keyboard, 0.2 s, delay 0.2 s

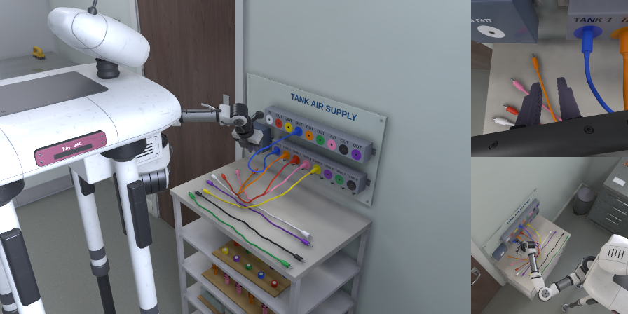R 72 769 1496, 28 86 43, 84 0 -54, 22. Base. Camera 924, 0 47 88, 100 0 0

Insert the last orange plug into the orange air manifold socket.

> a2 f30 w20 q1
